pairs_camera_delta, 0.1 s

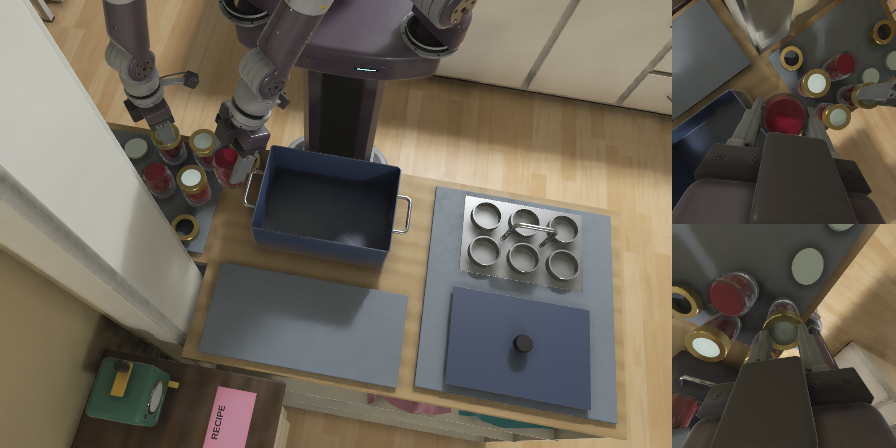R -364 -199 1120, -4 39 92, -51 -80 31, 39. L -204 -114 1008, -40 58 71, -57 -76 30, 57. Base. Camera 1080, 4 -39 -92

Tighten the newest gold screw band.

R: position x=+0 y=+2 z=+5 rotation rx=-1.3 ry=+11.7 rz=+27.6 grip=-1 | L: position x=+0 y=+0 z=-1 grip=-9 | base forward=+0 left=+0 turn_left=+0.0
